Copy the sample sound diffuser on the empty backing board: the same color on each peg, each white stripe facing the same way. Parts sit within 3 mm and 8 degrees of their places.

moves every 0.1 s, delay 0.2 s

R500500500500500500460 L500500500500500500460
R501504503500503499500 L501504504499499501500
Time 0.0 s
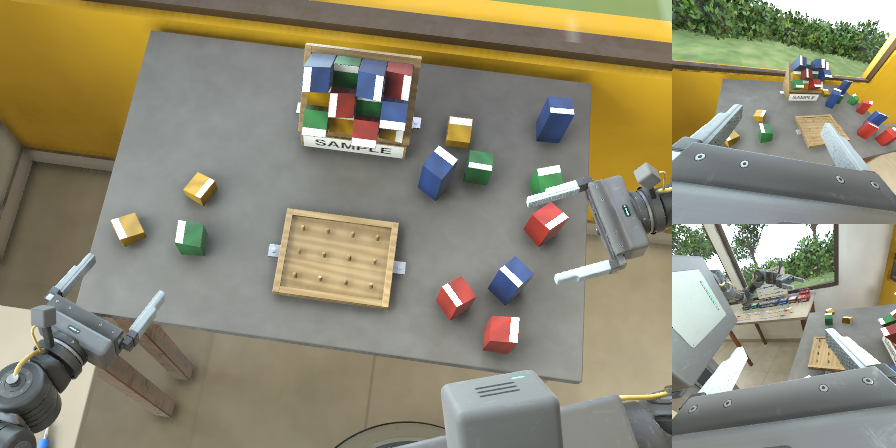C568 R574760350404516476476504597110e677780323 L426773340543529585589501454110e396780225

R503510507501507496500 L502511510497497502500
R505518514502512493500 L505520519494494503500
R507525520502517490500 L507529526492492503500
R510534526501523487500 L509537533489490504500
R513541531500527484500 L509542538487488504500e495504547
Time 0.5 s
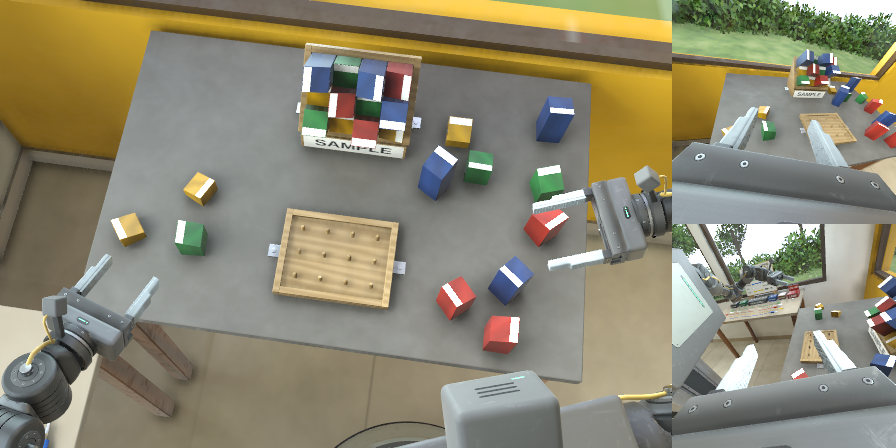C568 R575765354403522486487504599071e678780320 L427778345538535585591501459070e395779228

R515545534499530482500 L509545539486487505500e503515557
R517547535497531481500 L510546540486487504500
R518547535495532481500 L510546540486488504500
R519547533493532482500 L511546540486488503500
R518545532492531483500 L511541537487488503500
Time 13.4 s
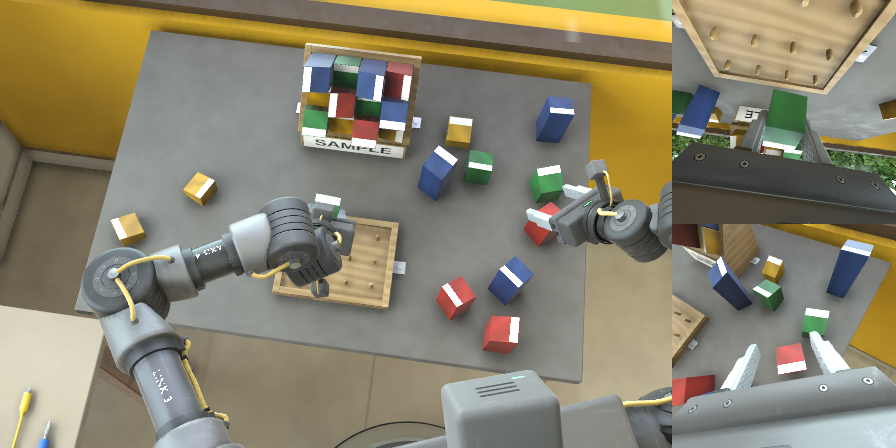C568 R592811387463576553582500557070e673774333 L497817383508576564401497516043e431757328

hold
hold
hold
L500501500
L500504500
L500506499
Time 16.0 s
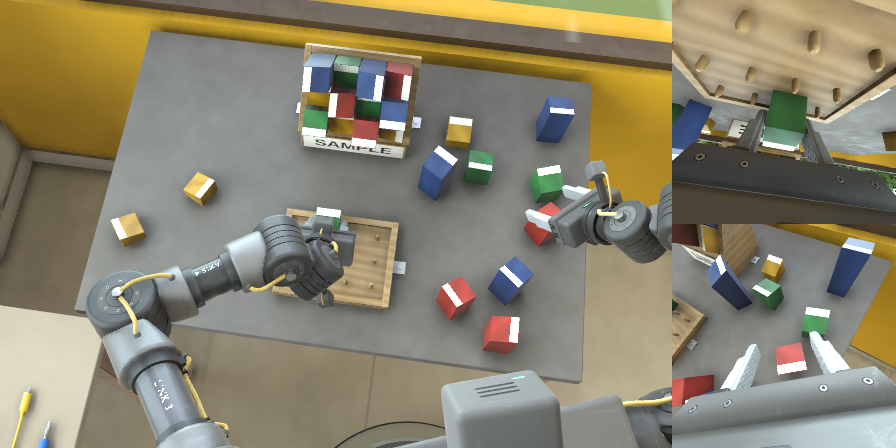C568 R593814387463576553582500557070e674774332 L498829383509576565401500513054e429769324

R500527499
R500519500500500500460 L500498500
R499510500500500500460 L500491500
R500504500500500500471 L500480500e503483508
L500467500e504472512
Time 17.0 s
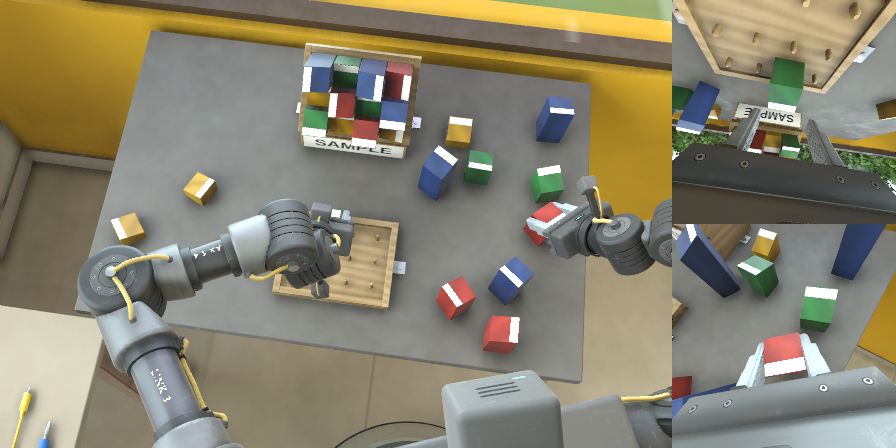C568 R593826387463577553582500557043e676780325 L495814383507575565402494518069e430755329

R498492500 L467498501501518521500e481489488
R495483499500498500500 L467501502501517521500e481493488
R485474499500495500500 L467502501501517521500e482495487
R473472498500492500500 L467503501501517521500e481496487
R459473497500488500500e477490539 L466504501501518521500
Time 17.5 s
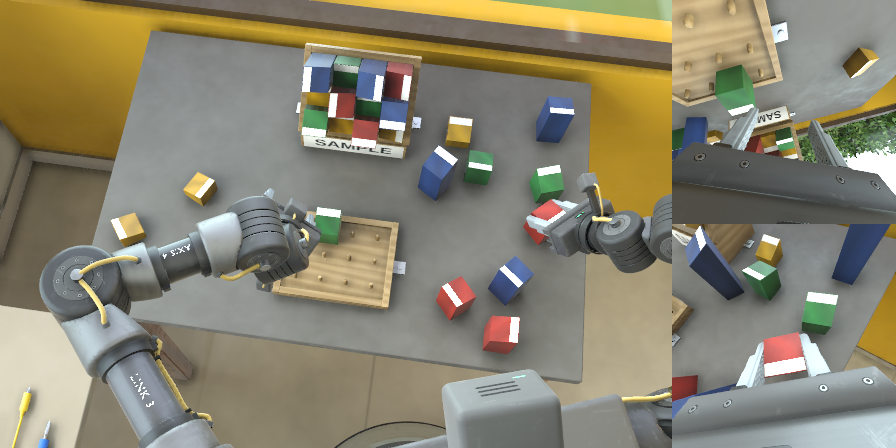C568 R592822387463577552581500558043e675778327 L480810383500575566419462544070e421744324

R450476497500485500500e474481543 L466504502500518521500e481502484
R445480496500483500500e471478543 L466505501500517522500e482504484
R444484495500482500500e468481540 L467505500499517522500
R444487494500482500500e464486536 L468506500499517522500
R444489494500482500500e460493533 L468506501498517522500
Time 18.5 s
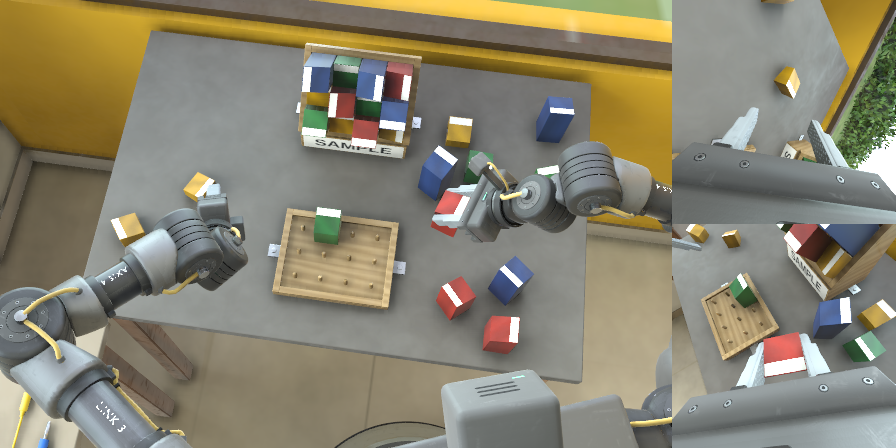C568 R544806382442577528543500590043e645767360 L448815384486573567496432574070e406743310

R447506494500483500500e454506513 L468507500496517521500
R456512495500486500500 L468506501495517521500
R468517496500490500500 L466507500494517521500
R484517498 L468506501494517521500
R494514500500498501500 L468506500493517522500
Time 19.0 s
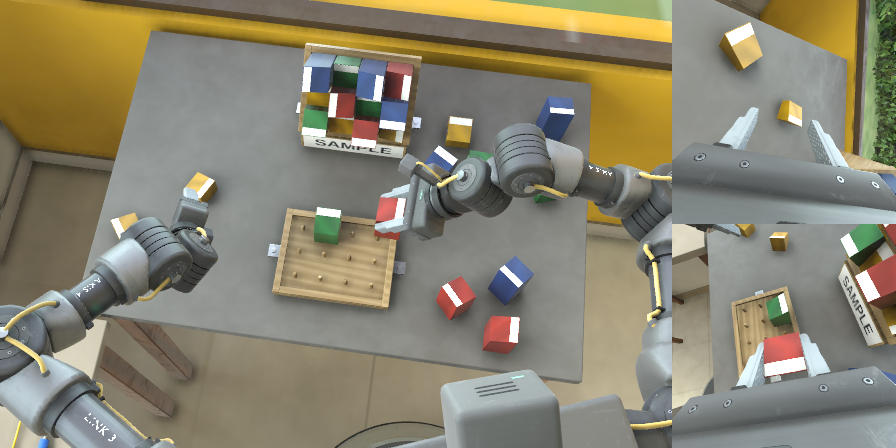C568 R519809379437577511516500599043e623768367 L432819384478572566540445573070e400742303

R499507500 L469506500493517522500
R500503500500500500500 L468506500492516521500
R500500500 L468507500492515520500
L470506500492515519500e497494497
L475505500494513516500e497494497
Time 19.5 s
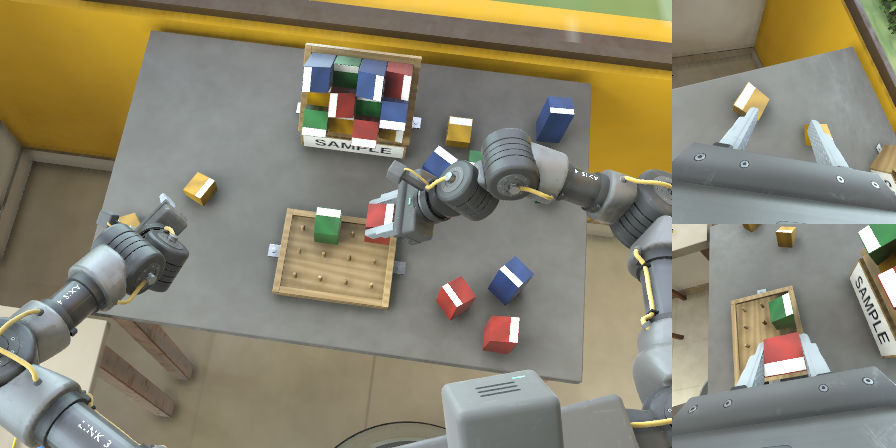C568 R516814379436577508513500599043e620772366 L417822384471571564573474563070e397741299

L480503500495510513500
L486502500496507509500
L490502500497505506500
hold
hold
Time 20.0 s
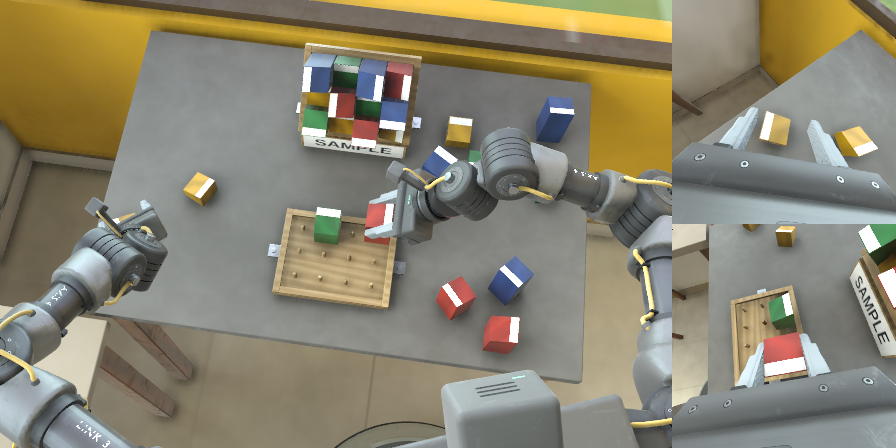C568 R516814379436577509513500599043e620772366 L407824384466571562586497550070e397739298

L500499500500500500500
hold
hold
R500501500
R500503500
R501505500
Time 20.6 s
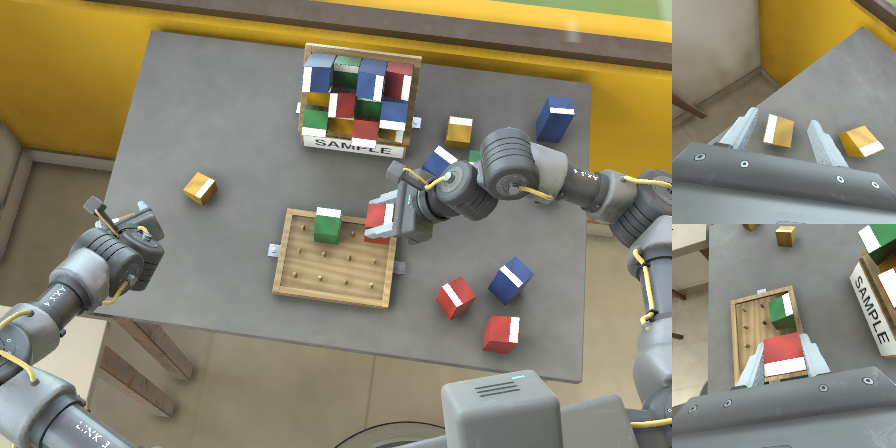C568 R516814379436577509513500599043e620772366 L405824384466571562588500548070e397739298

R501506499
R501507500
R500507500
R500506500
R500506499
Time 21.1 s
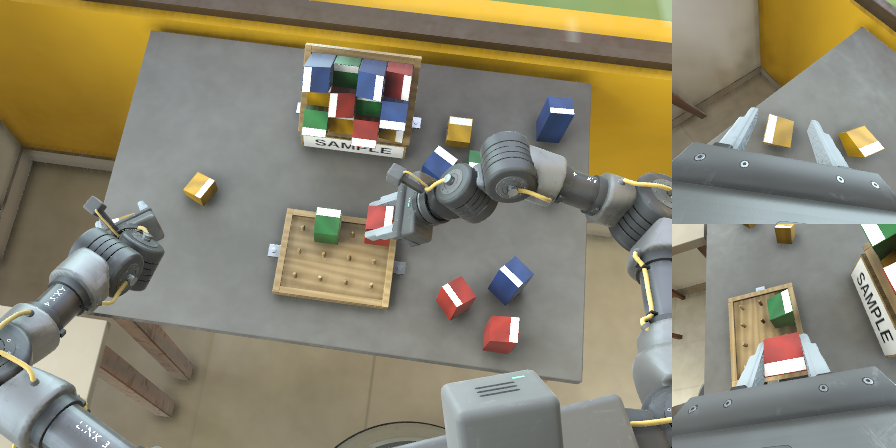C568 R517816379436577509513500599043e620773365 L405824384466571562588500548070e397739298

R500506499
R501506500
R501506500
R501507500
R500507499
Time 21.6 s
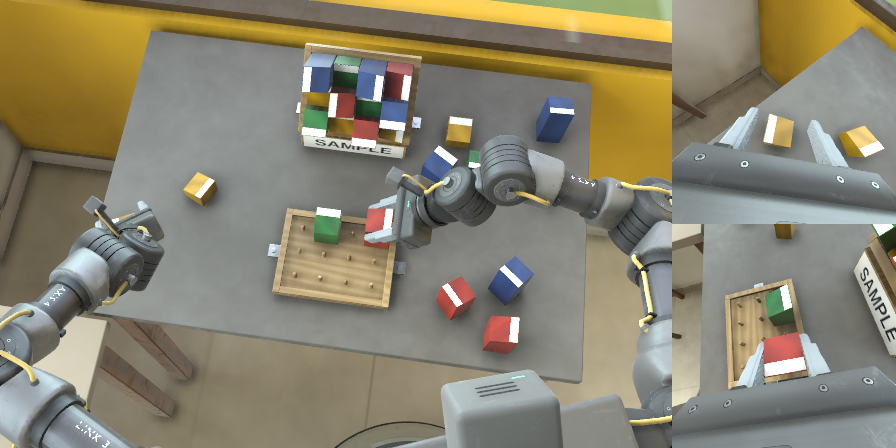C568 R516819379436577509513500599043e620775365 L405824384466571562588500548070e397739298

R500506500
R500506500
R500505500
hold
hold
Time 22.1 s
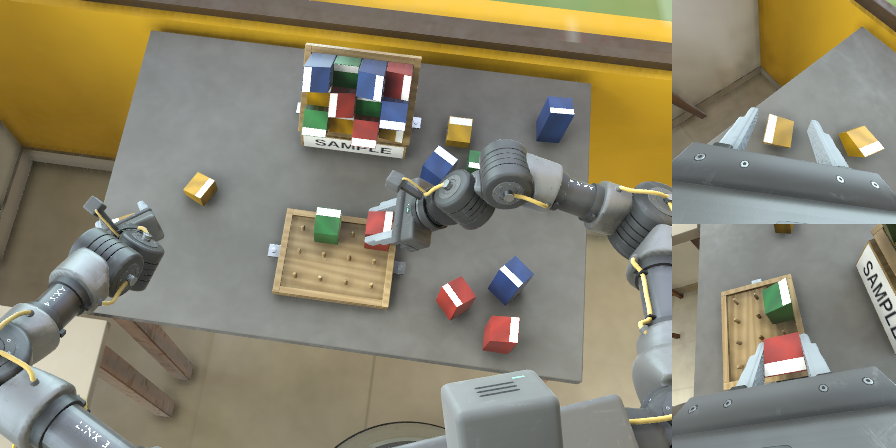C568 R517823379436577508513500599043e621777364 L405824384466571562588500548070e397739298

R500501500500500500513 L500507500
L500515500
L500522500
L500523500500500501491
L501520499
R500498500 L500515499500500500460
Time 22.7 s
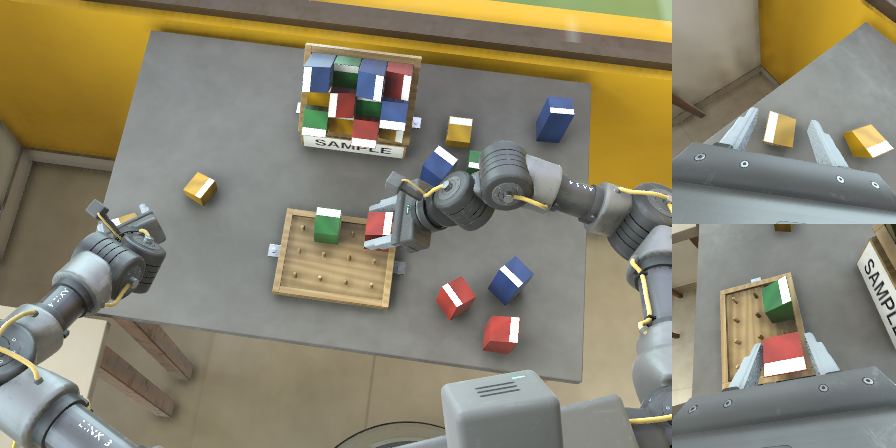C568 R517823379436577509513500599056e621778363 L405829384466571562588500548070e397741298

R500490500 L500507500500500500465
R500480500
R501467501
R504460502500499500514
R516459511500499501500
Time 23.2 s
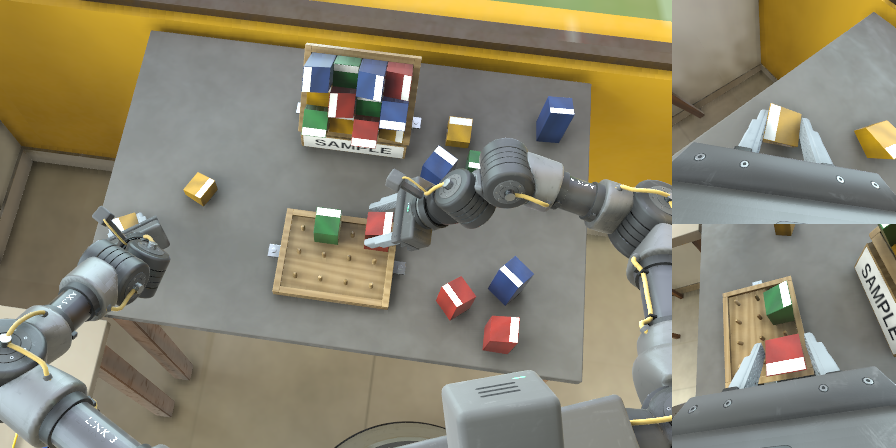C568 R517820379436577509514500599056e620776364 L406834384465570562588500548043e398745300

R529466521501499503500
R542478529501499504500
R547487532500499505500 L501501499
R549494533500499505500 L502494499499501500500
R549498534500499505500 L505485499500504500500
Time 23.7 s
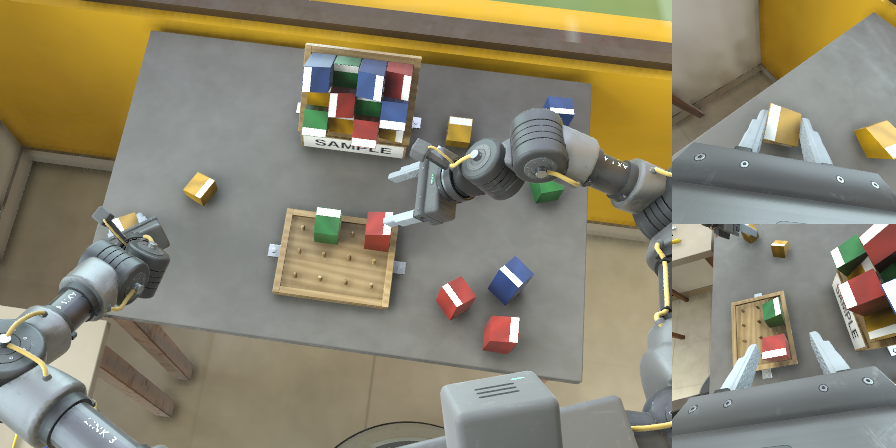C568 R524804384434575509513499599070e630766366 L406834384466570562588500548043e398745300

R549500534501499505500 L514476499500511500500
R550502533501499504500 L525474498500519500500
R550502533501499504500 L537476497500527500500e487490479
R550503533501500505500 L543479496500533499500e486494476
R549504534501500505500 L548482495500536499500
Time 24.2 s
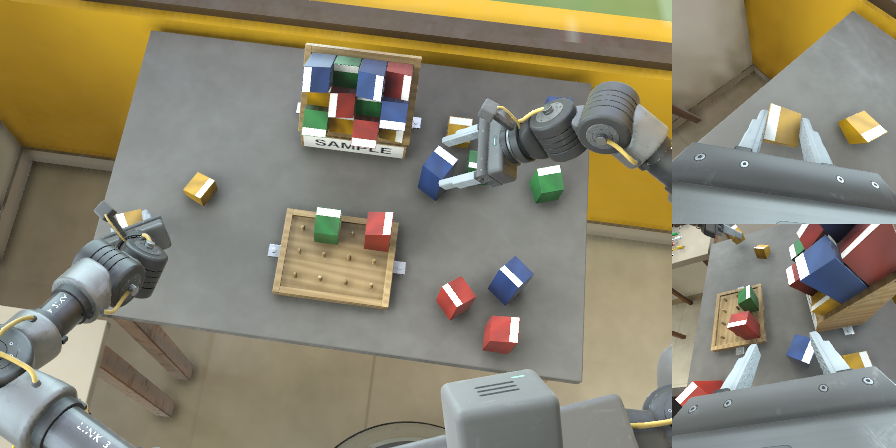C568 R550802402428569508511500599070e647763360 L411827384474571566593501537043e396741296

R548504533500499505500 L548484495500537499500
R550504533500499504500 L550488494500537500500
R549504533500499504500 L549490493500537499500
R548505533501499504500 L549492492500537499500
R546505532500499505500 L548492491500537499500e505492511
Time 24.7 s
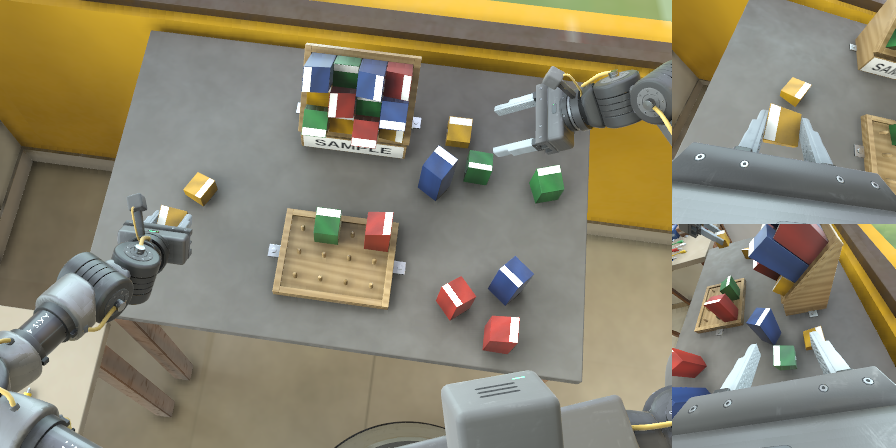C568 R573804418422563507509500600070e654759357 L432819382513571569598501481043e392738289

R541504529500500504500e472473521 L547493490500537500500e510491518
R535503525501500503500e468476520 L547494490500537500500e513490523
R527501519501500501500e474483514 L546495489500537499500e517492529
R518500512501500501500 L546496488500536499500
R509500506 L545498488500536500500
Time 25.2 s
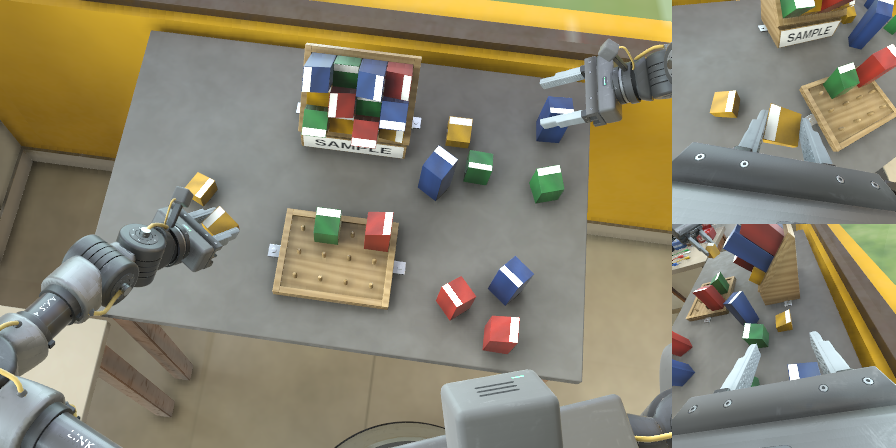C568 R594806433418557506508500600070e643749365 L455816378550571549569501428043e395735295

L544500488500536500500
R500501501 L542503488500535500500e533500538
L537506489499532500500e533504536
L530512491500526500500e532507531
L523516493500520500500
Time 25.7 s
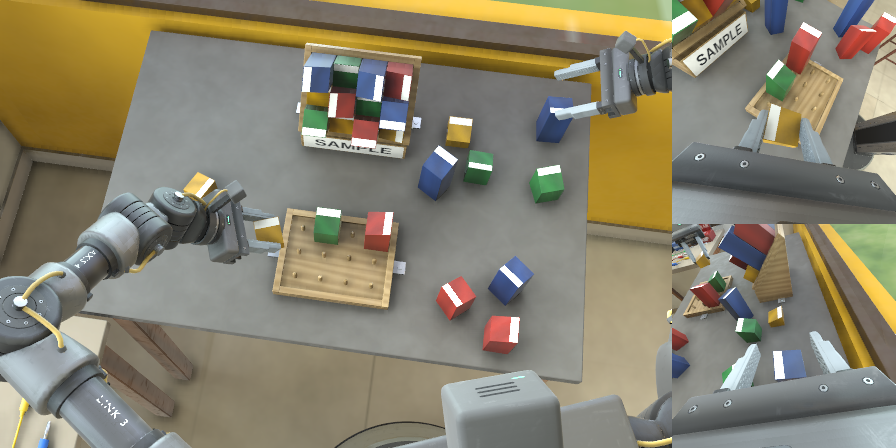C568 R599806436417556507508499600070e638747367 L477815372570571512517501401043e407732311

L514518495500512500500
L507514498
L501508499
L500503499500500500500
hold
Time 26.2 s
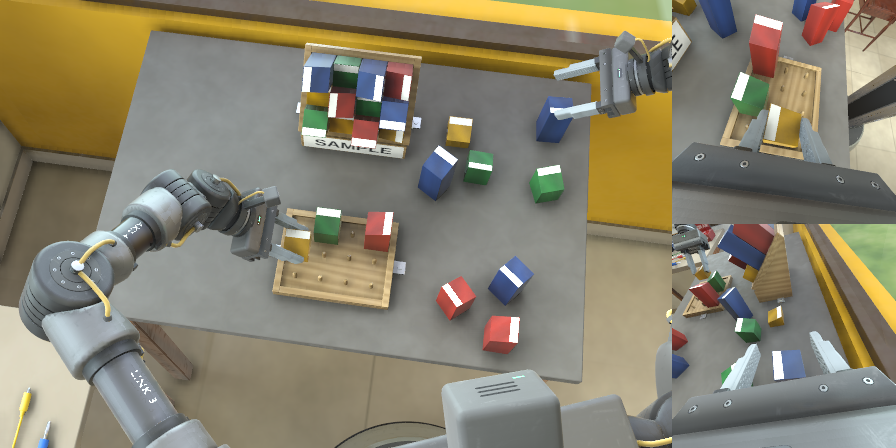C568 R599806436417556507508499600070e638747367 L487822370570570491487500401043e418736322

hold
hold
L500501501
L500503502
L500505503
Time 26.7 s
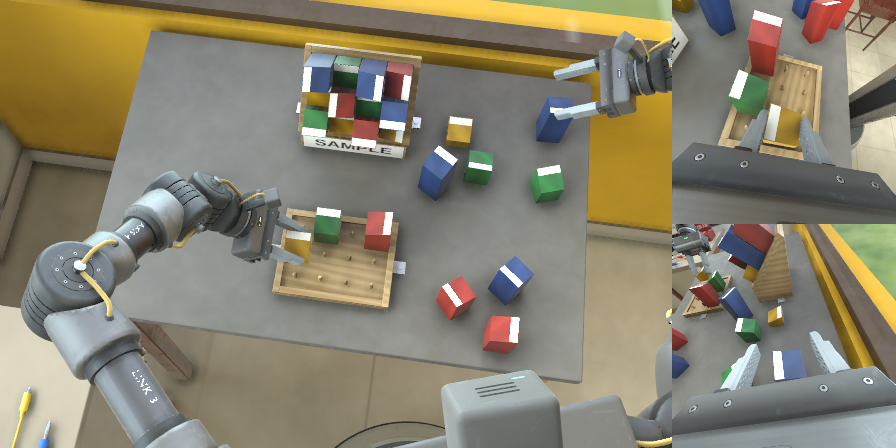C568 R599806436417556507508499600070e638747367 L487823369570570491487500401043e418736322

L500505503
L500505503500500501500
L500505503
L501505503
L501506502
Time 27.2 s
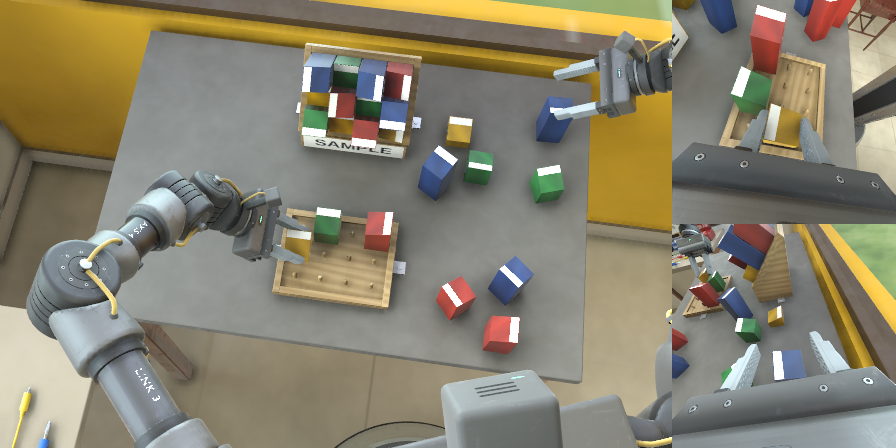C568 R599806436417556507508499600070e638747367 L487825371570571491487500401043e420738324

L501506501
L500507500
L499506500
L499506500
L500506500
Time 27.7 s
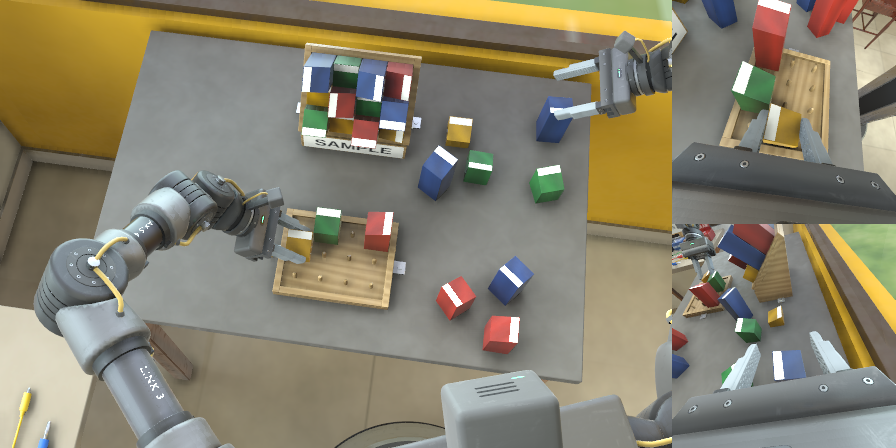C568 R599806436417556507508499600070e638747367 L487828372570571491487500401043e421740325

L500506500
L500506500
L500506499
L500505499
hold
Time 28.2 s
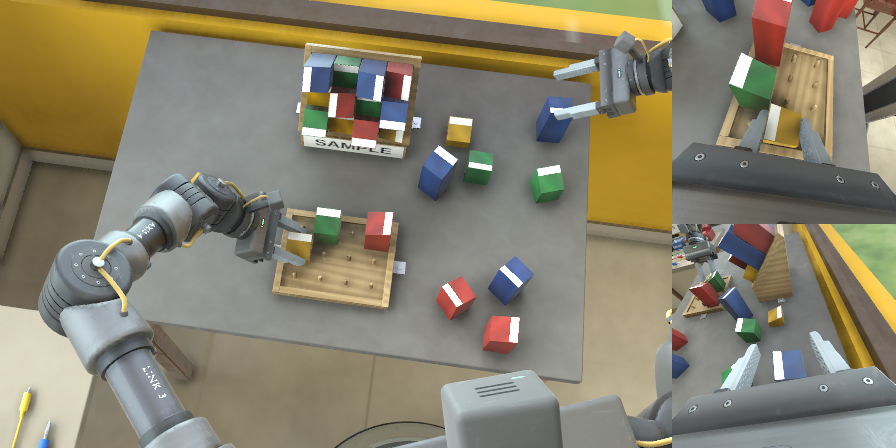C568 R599806436417556507508499600070e638747367 L487831372570571491487500401043e422742325

hold
L500500500500500500500
R500500500
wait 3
R492501495499500499500e512500495 L500500500500500500513
R483501489499501497500e525503488
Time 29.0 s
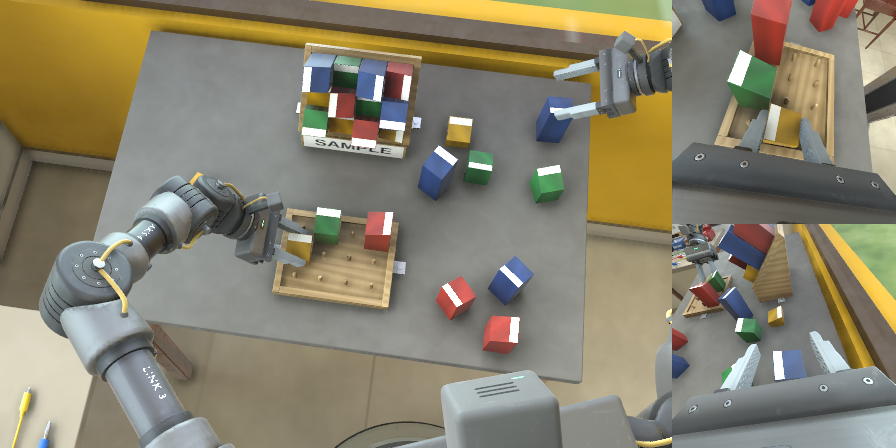C568 R599806436417556507508499600070e638747367 L487831371570571491487500401043e422742325

R473501482499502495500e536510481
R467500477500503494500
R459500473500503493500
R455501471499504493500 L500498500
R452506469499504493500 L499492500500500501500
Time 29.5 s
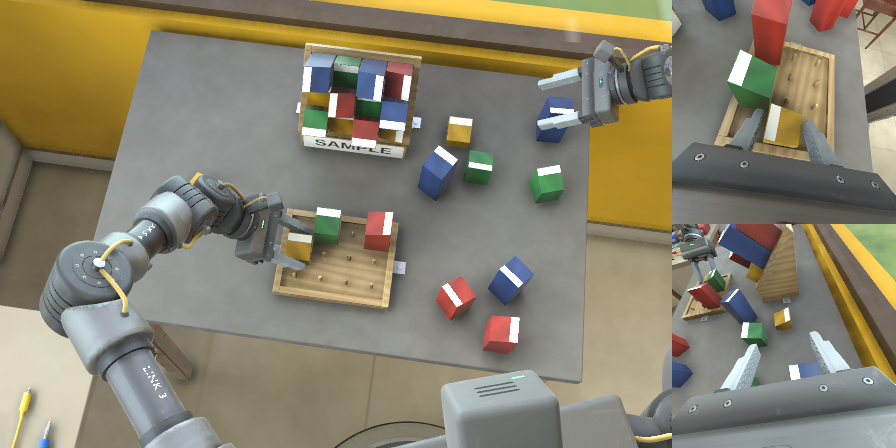C568 R590807430421560508510500600070e650750361 L487832371570571491487500401056e422743325

R454513470499504493500 L497483501500499501500
R463519476499503494500 L490474508500493499500
R474523483499502496500 L480471516500485497514
R486523490499501498500 L464478528500475495500
R492518495 L451488537500467494500
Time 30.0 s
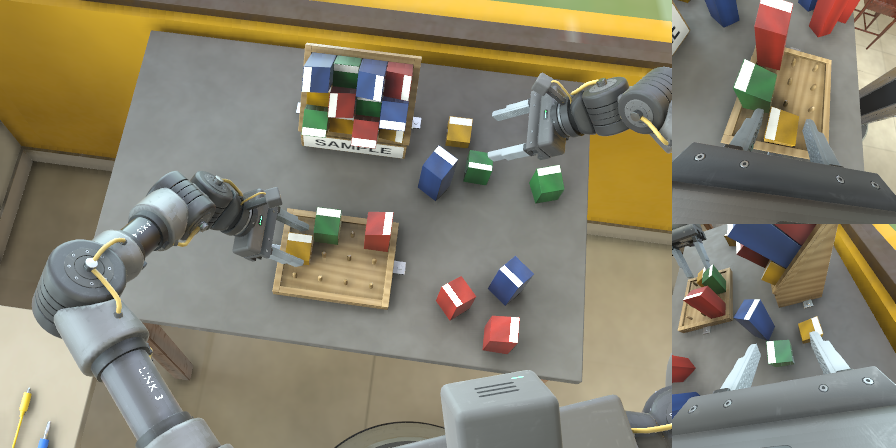C568 R569811417429569512516500599070e654758358 L486826372570571493490500401056e420739324

R498510499 L442498542501461493500
L442503543503460493500
L443507541504461494500
R500500499 L446507538504464495500
L452507533504469496500
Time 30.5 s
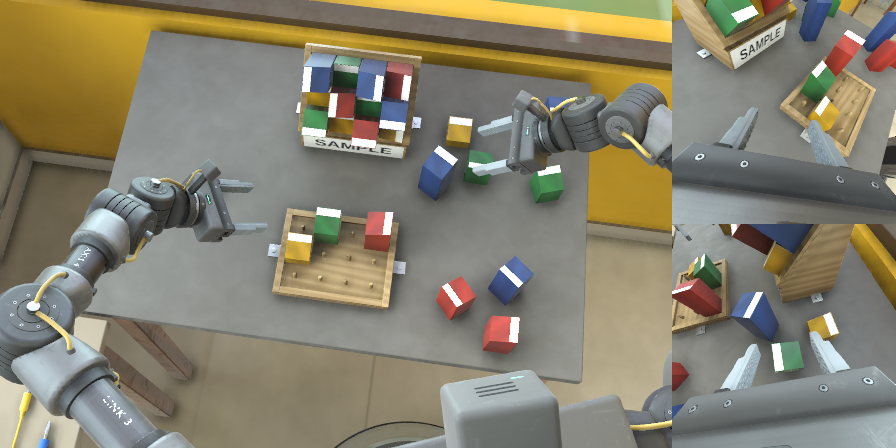C568 R565818414430571512517500599070e652762357 L463821389570564532542500409070e405744309

L461506528503474497500
L472505520503481498500
L482504513502487498500
R501500500 L490503506
L496501503501497500500
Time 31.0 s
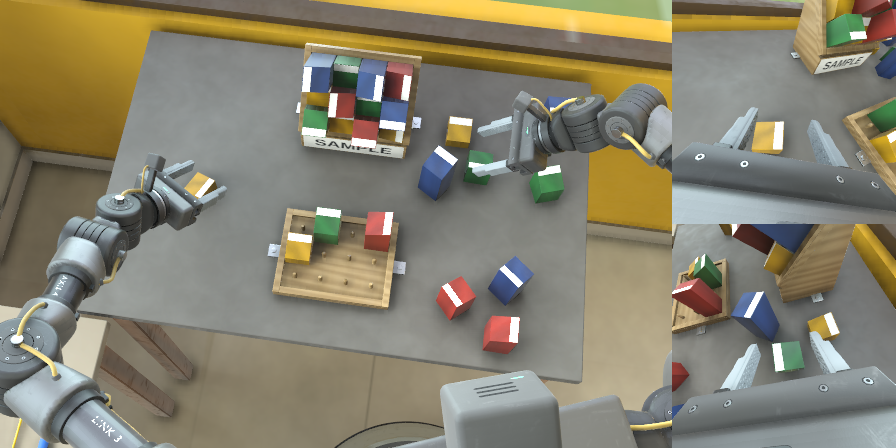C568 R565818414430571512517500599070e652762357 L442824404550557564579500438070e401754302

hold
hold
hold
R500507500500501500500
R500514500
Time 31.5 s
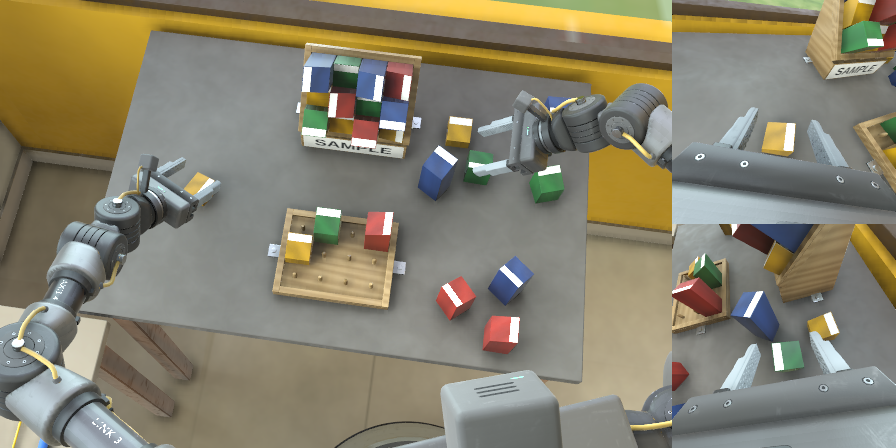C568 R565818414430571512517500599070e652762357 L439824405547556568583500444070e401755301

R500522499
R500524500500500500491
R500521499
R499515500500500500460
R499508499
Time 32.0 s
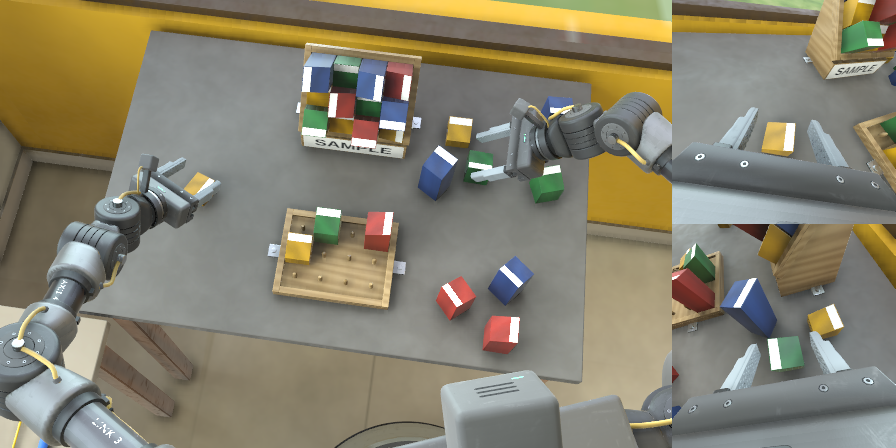C568 R565825414431571512518500598066e651765357 L439824405547556568582500443070e401755301

hold
hold
L500500500
hold
hold
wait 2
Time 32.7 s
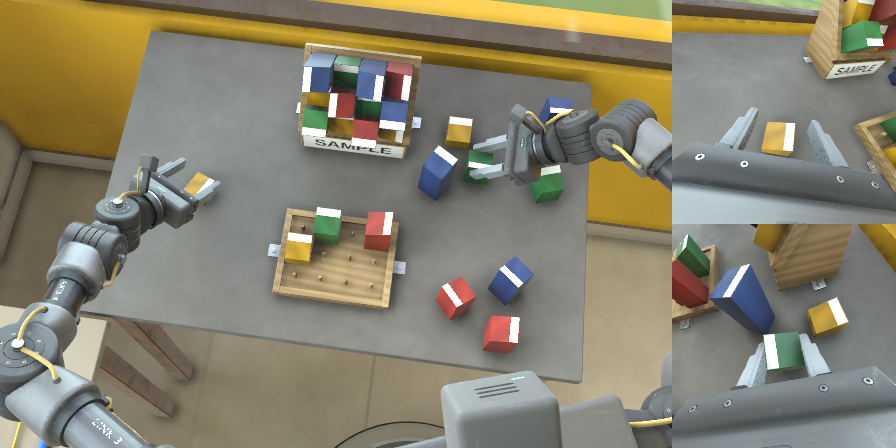C568 R565828414430571512518500598043e650767357 L439824405547556568582500443070e401755301

hold
R501501499
R501493499
R500482499
R499465500
R498453499
R495441497
R491434494
R483431490
